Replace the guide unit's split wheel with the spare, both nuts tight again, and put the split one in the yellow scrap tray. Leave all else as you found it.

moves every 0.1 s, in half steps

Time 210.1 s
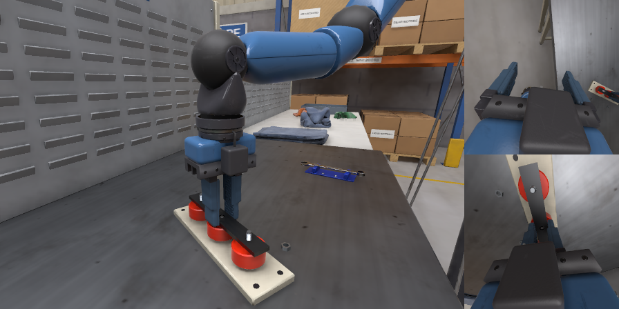C516 R500552333501600500417501444025e562476380 L577494243465586463423496564094e634504303

hold
hold
R500500500500500500513
hold
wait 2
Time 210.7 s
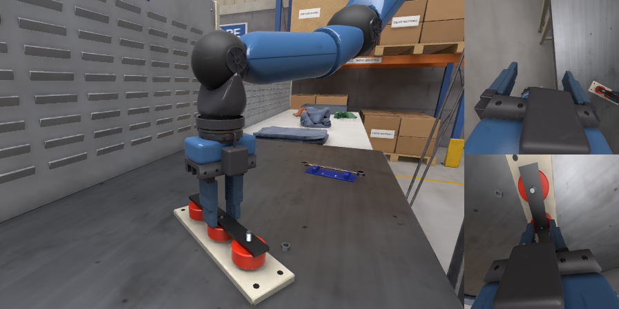C516 R500552333501600500417501444038e562476380 L577494244465586463423496564094e634504303

hold
hold
R502490500
R502476500
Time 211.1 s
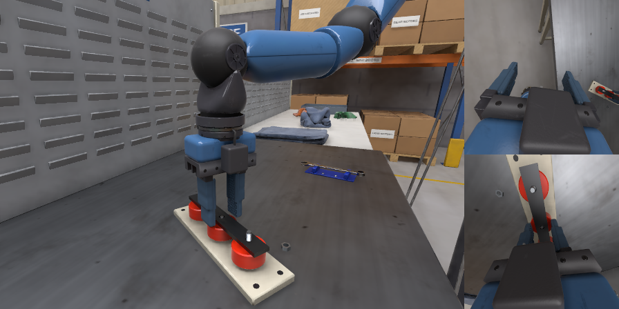C516 R500551333501600500417501444038e562476380 L577494243465586463423496564094e634504303

R508464499500494500500
R523458497500484500500
R546464493500472500492
R571478489500462500500
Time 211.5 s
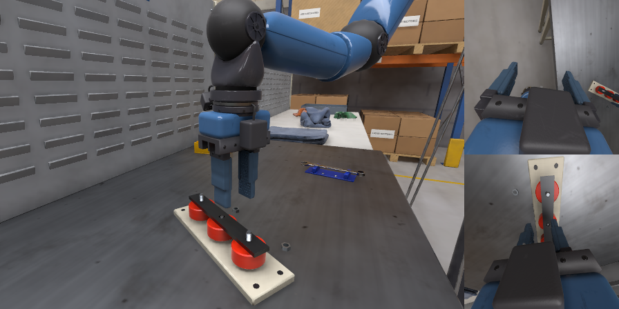C516 R507543332500600500427500432038e568482382 L577494243465586463423496564094e634504303

R585496487500458500500
R585512487500458500500
R566528490500462498500
R541548494500468498500
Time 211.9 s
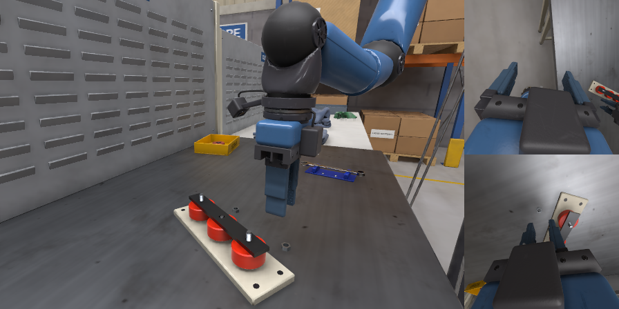C516 R523547329500600500451500413030e580491385 L578494243465586463423496564094e634504303

R521554497500478498500
R508542499500488500500
R502526500
hold
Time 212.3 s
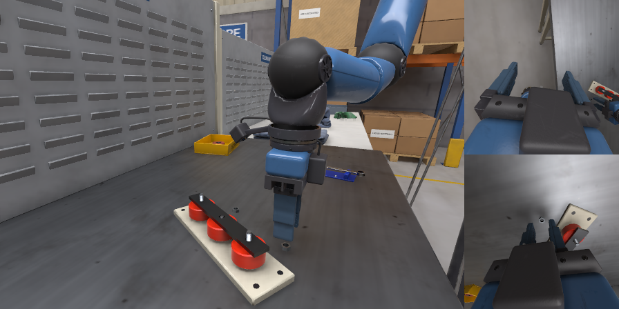C516 R525555329500600500458500409030e581492386 L577494243465586463423496564094e634504303

hold
hold
hold
R502510498
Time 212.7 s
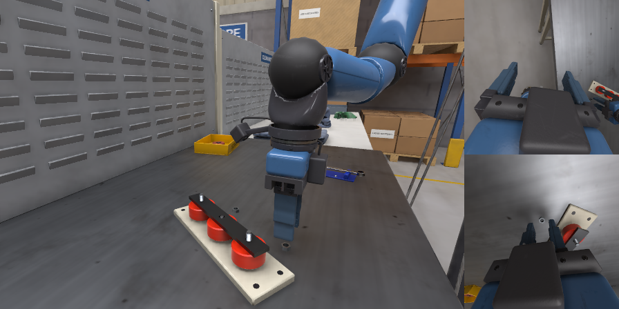C516 R525555329500600500458500409030e581492386 L577494244465586463423496564094e634504303

R503520496500502500500
R502524498
R500522500500502500500
R500520500
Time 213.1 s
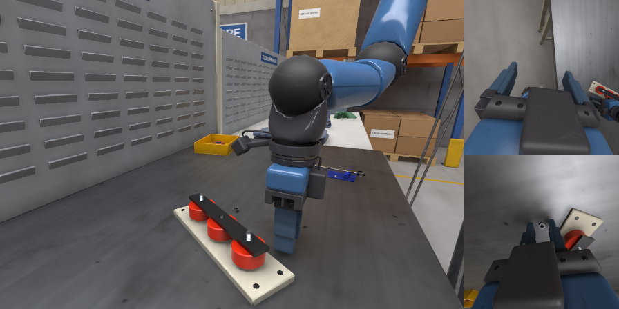C516 R525560329500600500457501410030e581492385 L577494243465586463423496564094e634504303

R500514500
R500508500
hold
hold
R500498500500500500470
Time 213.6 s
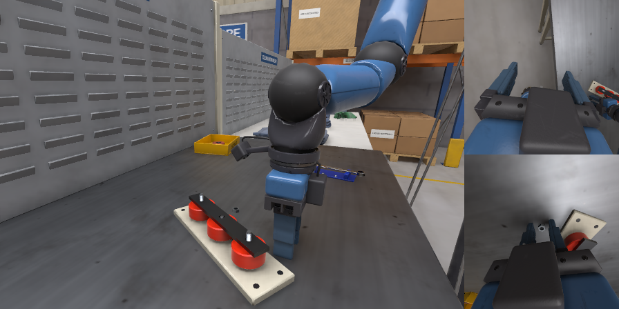C516 R525562329500600500457500410030e581491385 L577494243465586463423496564094e634504303

hold
hold
hold
hold
hold
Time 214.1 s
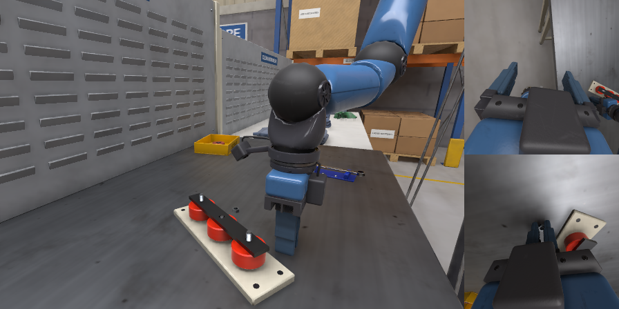C516 R525562329500600500457501410012e581491385 L577494243465586463423496564094e634504303

hold
hold
R500480500500494500500
R500458500500484500500
R500436500500458500500
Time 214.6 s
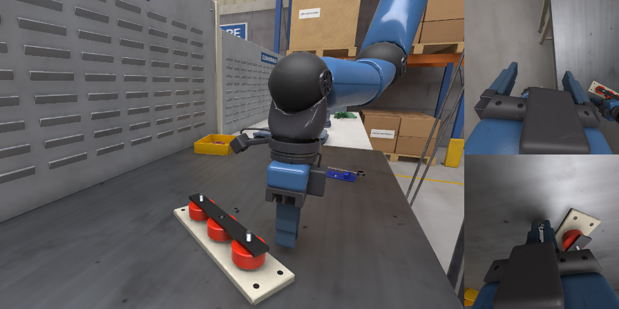C516 R525557329500600500462500408012e581492385 L577494243465586463423496564094e634504303

R496422497500432500500
R478430486500422498500
R460452474500422498500
R441478461500424500500
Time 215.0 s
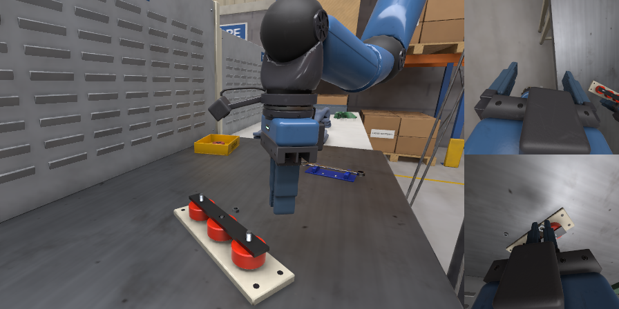C516 R521543326501600500517500401012e577488382 L578494244465586463423496564094e634504303

R434500455500426500500
R452512468500446500500
R476520484498470502500
R492514497
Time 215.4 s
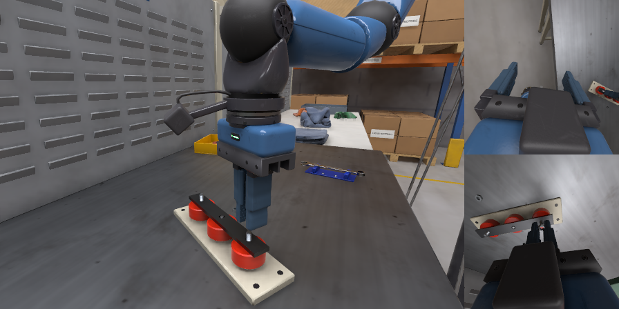C516 R510546319501600501555500417012e567476374 L577495243465586463423496564094e634504303

R500502502500498502500
hold
R500500500500500500500
R498502498
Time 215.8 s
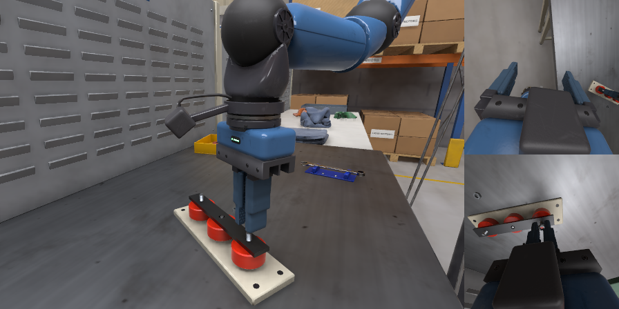C516 R510546319500600500556500417012e567476374 L578494244465586463423496564094e634504303

R498508498
R500512500
R502514502
R500514500
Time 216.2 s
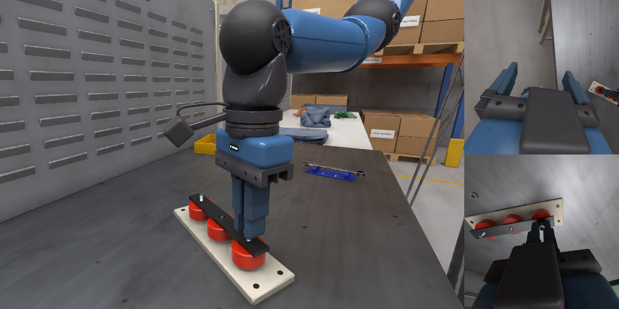C516 R510548319500600500556500417012e567475373 L577494243465586463423496564094e634504303

R500508500
hold
hold
R500502500500546500500
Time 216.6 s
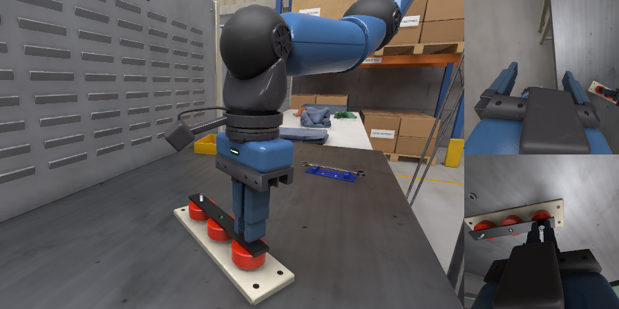C516 R510549319500600500556500417012e566475373 L577494244465586463423496564094e634504303

R500502500500594500500
R500502500500610500500
R500502500500612500500
R500502500500610500500
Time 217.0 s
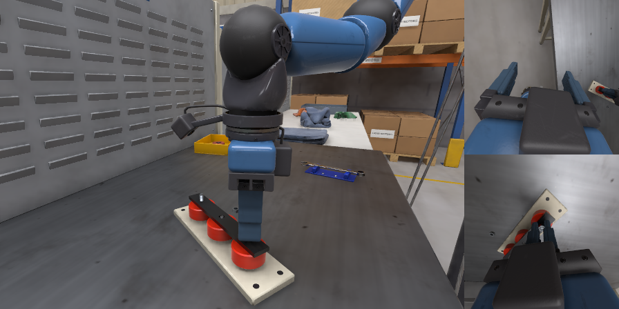C516 R510549319500600500482500402012e566475373 L577494244465586463423496564094e634504303

R500502500500610500500
R500502500500612500500
R500502502500612500500
R500502502500610500500
